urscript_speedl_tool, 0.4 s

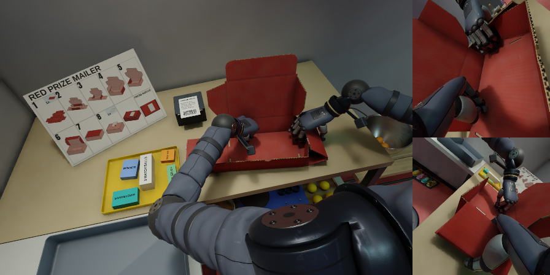R 260 716 574, -7 100 0, -100 -7 -6, 41, tips 23 1 124, 21 52 120, 4 63 124, -12 68 122, -28 95 107. L 56 724 604, -9 97 21, -80 6 -60, 0, tips 8 -41 122, 19 -34 119, 4 -51 125, -13 -47 121, -27 -47 108. Base. Camera 739, -10 75 66, 99 13 0

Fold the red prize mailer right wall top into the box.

speedl(in_tool([0.000, 0.007, 0.000, 0.00, 0.00, 0.01]), a=5) # right
rq_move(221) # right
set_thumb([-0.006, 0.070, -0.008]) # right
set_index([0.000, 0.000, 0.003]) # right
set_middle([0.000, -0.010, -0.003]) # right
set_ring([0.000, -0.022, 0.000]) # right
set_little([0.000, -0.021, 0.006]) # right
speedl(in_tool([-0.001, 0.001, 0.000, 0.00, 0.00, 0.00]), a=5) # left
rq_move(255) # left
set_thumb([0.000, 0.000, 0.000]) # left
set_index([0.000, 0.000, 0.000]) # left
set_middle([0.000, 0.000, 0.000]) # left
set_ring([0.000, 0.000, 0.000]) # left
set_little([0.000, 0.000, 0.000]) # left
set_base([0.000, 0.000, 0.003])
